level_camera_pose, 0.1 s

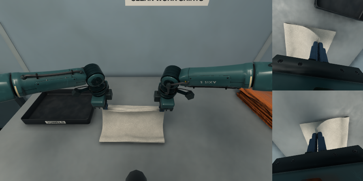R 117 455 416, -1 97 22, -1 22 -97, 5. L -143 454 427, 0 97 23, 1 -23 97, 3. Base. Head 0 40. Camera 1383, 0 64 77, 100 0 0
R529614354499597522499522403005 L464613357500597523501477597003 B500500500 E500500

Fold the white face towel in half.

R529619359500597523498523403006 L464618361500597524501476597006
